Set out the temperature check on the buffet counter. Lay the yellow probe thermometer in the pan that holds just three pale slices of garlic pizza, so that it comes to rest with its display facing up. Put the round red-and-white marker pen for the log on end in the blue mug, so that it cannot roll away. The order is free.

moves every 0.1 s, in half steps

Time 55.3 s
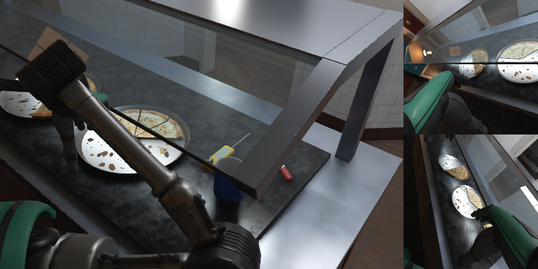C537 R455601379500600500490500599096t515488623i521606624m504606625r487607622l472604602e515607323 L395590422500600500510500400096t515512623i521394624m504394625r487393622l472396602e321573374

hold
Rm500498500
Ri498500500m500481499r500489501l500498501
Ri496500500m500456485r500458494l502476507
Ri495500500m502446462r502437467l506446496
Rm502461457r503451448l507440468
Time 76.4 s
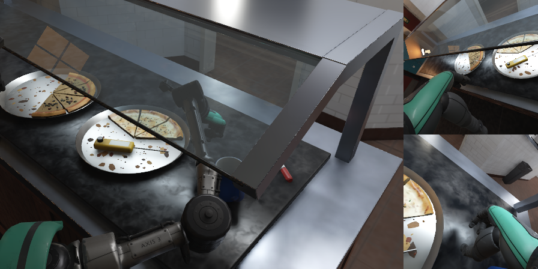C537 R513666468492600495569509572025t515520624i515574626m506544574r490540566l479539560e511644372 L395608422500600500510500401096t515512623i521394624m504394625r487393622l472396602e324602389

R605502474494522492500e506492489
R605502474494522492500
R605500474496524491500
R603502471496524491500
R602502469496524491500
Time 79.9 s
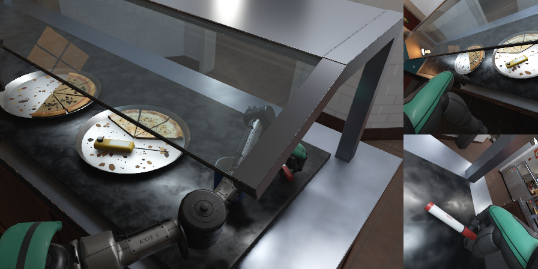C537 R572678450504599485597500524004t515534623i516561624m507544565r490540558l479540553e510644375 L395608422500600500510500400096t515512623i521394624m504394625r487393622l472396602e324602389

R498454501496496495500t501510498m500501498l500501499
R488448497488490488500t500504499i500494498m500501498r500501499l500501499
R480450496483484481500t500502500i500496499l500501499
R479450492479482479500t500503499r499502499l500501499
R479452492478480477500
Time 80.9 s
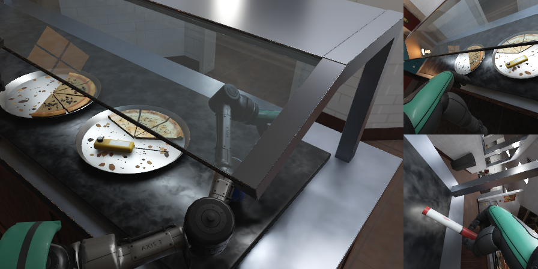C537 R563651445548580464580477555004t514534623i516560624m507545563r490543556l478542551e513642368 L395608422500600500510500400096t515512623i521394624m504394625r487393622l472396602e324602389

R470456487480482476500t501513496i502487495
R471456485480482476500t502514496i502486495
R469456485480482476500
R467458486479482474500
R467460484478482475500t501511497i501488496
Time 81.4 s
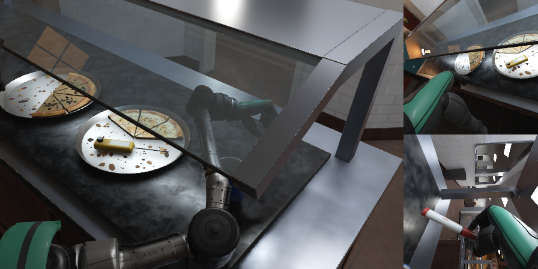C537 R556639441571558461563471572004t514534623i516560624m507545563r490543556l478542551e515642362 L395608422500600500510500401096t515512623i521394624m504394625r487393622l472396602e324602389

R467462484478482477500t502512496i502487495
R466462483480482476500t502514496i503486495
R463464482479482474500t501511497i502488496
R462468480478482477500t501509497i501490497
R460472479477482478500t502511497i501488496
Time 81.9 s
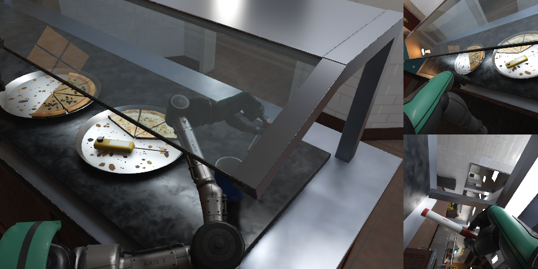C537 R546628437588533467542474587004t514534623i516560625m507545563r490543556l478542551e516643355 L395608422500600500510500401096t515512623i521394624m504394625r487393622l472396602e324602389

R459480477477482479500t502513496i502486495
R459488477478484481500t502514496
R463498477480486485500i502485495
R466506478482488490500t502512497i502487496
R469512481486488493500t502513496i503486495e504508474
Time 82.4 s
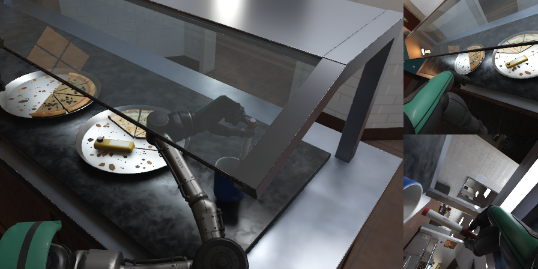C537 R537627431596513476526486596004t514534624i516560625m507545563r490543556l478542551e517644346 L395608422500600500510500401096t515512623i521394624m504394625r487393622l472396602e324602389

R475512483487490495500t501512496i502487495e501510482
R483508488t501507498i500492497
R491504495496498500500t501505498i500494498
hold
Rm500500501
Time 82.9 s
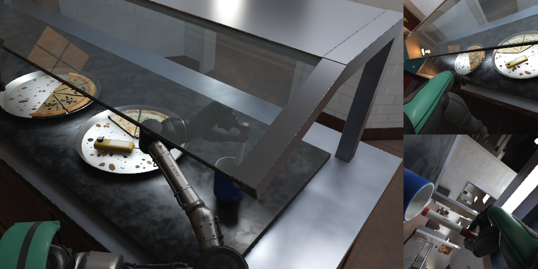C537 R534628429597510479522491597005t514533623i516560625m507545563r490543556l478542551e518645343 L395608422500600500510500401096t515512623i521394624m504394625r487393622l472396602e324602389

Rt501506499
R492506501
R479520507501496502500
R472536511499494503500
R476548509497492503500
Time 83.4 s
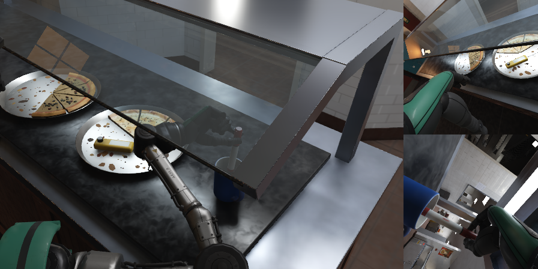C537 R529634431598511482519491598005t514533624i516560625m507545563r490543556l478542551e518645344 L395608422500600500510500401096t515512623i521394624m504394625r487393622l472396602e324602389

R485556505498490505500
R495558502498488505500
R500556500498488505500
R504550498498490505500
R503540501498492505500
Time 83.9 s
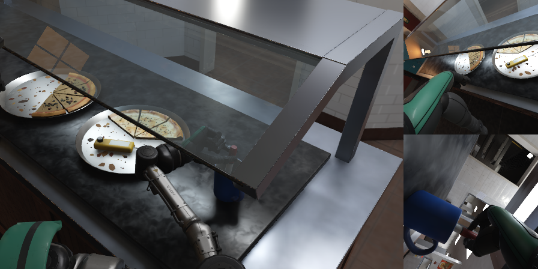C537 R528649432598515491510494599005t514533624i516560625m507545563r490543556l478542551e518646338 L395608422500600500510500401096t515512623i521394624m504394625r487393622l472396602e324602389

R503530501499494503500
R502518499499496503500
R501508497
hold
hold
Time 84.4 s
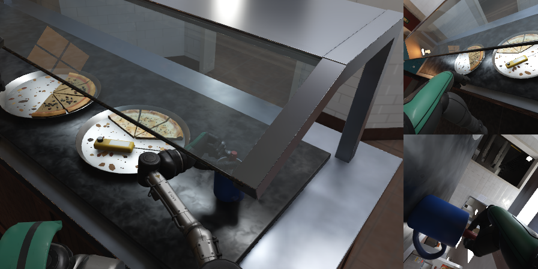C537 R529652432598517493507495600005t514533624i516560625m507545563r490543556l478542551e517646335 L395608422500600500510500401096t515512623i521394624m504394625r487393622l472396602e324602389

hold
hold
hold
R500498500
hold
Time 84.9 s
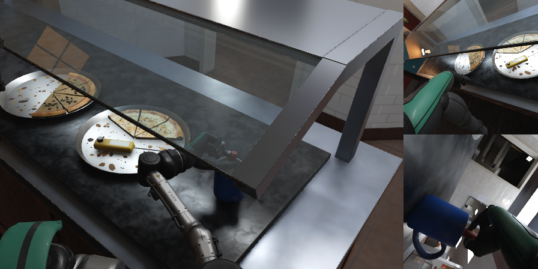C537 R529652432598517493507495600005t514533624i516560625m507545563r490543556l478542551e517646335 L395608422500600500510500401096t515512623i521394624m504394625r487393622l472396602e324602389

hold
R500498500t500505499i500496499
Rt500502500i500499500
R500498500t500499500i500501500
Ri500501500
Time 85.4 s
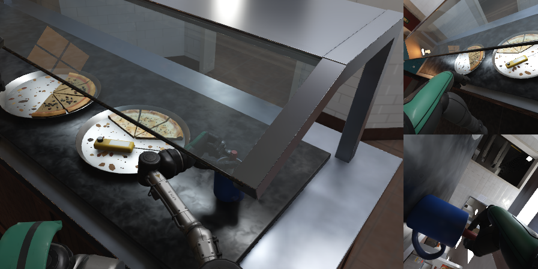C537 R529652432598517494507495600007t514532624i516562625m507545563r490543556l478542551e517646335 L395608422500600500510500401096t515512623i521394624m504394625r487393622l472396602e324602389

Rt500498500i500501500
Rt500497500i500502500
Rt501493500i500506500m500500502r500499502l500499501
R500496500t501491500i500509500m500501504l500499504
R494486501i499508500m500500505r500498506l500499503
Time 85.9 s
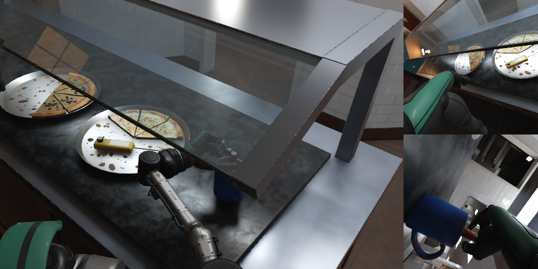C537 R529651432598517493508495600019t514523624i516569625m507545566r490542558l478540553e517646335 L395608422500600500510500401096t515512623i521394624m504394625r487393622l472396602e324602389

R487472500t501496500m499500506r500499504l501499505
R472460502i500502500m499499505l501500503
R460454503m500499504r500500502l500500503
R448458506502498499500t500499500m500499503r500500502l500500502
R441468505502496499500r500500502
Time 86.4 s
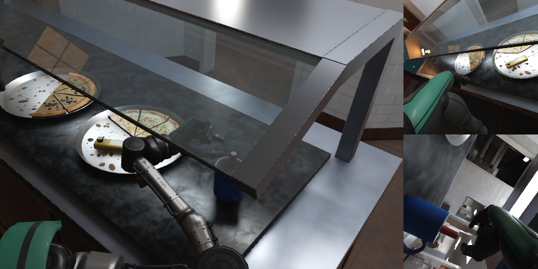C537 R519641433598517495506494600022t515521624i515573625m506543573r490541563l478540558e518645342 L395608422500600500510500401096t515512623i521394624m504394625r487393622l472396602e324602389

R443476504500496500500r500500502
R449480504500496500500r500500502l501500501
R457484502500496500500
R465488501l501499501
R480494500
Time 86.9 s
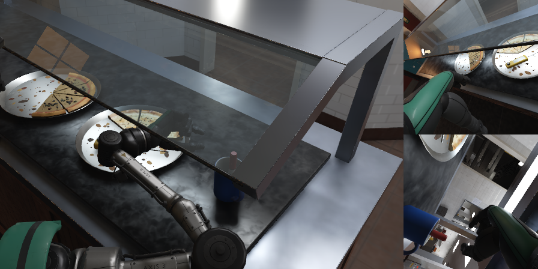C537 R507637433599517498503494600023t515521624i515573625m506543574r490541566l479539560e517644351 L395608422500600500510500401096t515512623i521394624m504394625r487393622l472396602e324602389

hold
hold
hold
hold
hold
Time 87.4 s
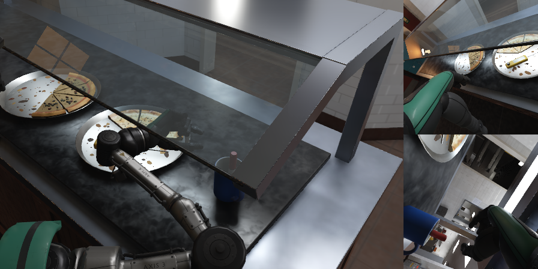C537 R507637434599517498503494600023t515521624i515573625m506543574r490540566l479539560e517644352 L395608422500600500510500401096t515512623i521394624m504394625r487393622l472396602e324602389

hold
hold
hold
hold
hold
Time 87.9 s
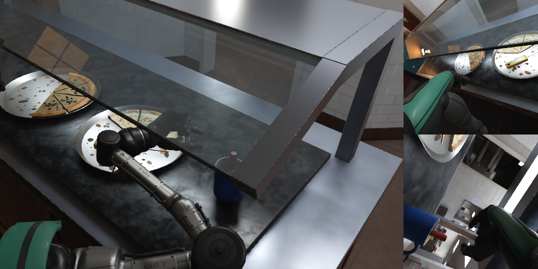C537 R507637434599517498503494600023t515521624i515573625m506543574r490540566l479539560e517644352 L395608422500600500510500401096t515512623i521394624m504394625r487393622l472396602e324602389

hold
hold
hold
hold
hold
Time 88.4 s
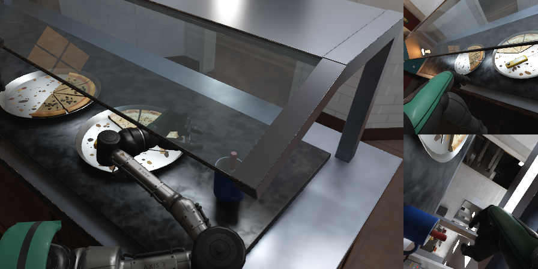C537 R507637434599517498503494600023t515521624i515573625m506543574r490540566l479539560e517644352 L395608422500600500510500401096t515512623i521394624m504394625r487393622l472396602e324602389

hold
hold
hold
hold
hold
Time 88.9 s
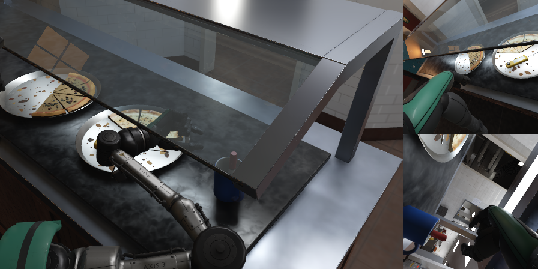C537 R507637434599517498503494600023t515521624i515573625m506543574r490540566l479539560e517644352 L395608422500600500510500401096t515512623i521394624m504394625r487393622l472396602e324602389

done
